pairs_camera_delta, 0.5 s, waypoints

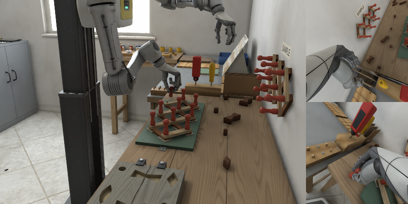R 91 -63 1407, 0 94 33, 99 -4 11, 5, tips 17 40 134, 25 61 135, 7 62 135, -11 44 65. L 359 -309 1407, 0 95 33, -60 -26 76, 46, tips 13 -20 134, 26 -82 135, 6 -81 135, -11 -43 71. Camera 1275, 0 -95 -33

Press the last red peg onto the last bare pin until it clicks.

R: position x=-11 y=-20 z=-78 rotation rx=-1.5 ry=+6.5 rz=+0.5 grip=-5 thumb thumb_x=+0 thumb_y=+9 thumb_z=-3 index index_x=-1 index_y=-3 index_z=-1 middle middle_x=-1 middle_y=-5 middle_z=-2 ring ring_x=+0 ring_y=+1 ring_z=-4 | L: position x=+0 y=+0 z=+0 grip=-1 thumb thumb_x=+0 thumb_y=+0 thumb_z=+0 index index_x=+0 index_y=+0 index_z=+0 middle middle_x=+0 middle_y=+0 middle_z=+0 ring ring_x=+0 ring_y=+0 ring_z=-1
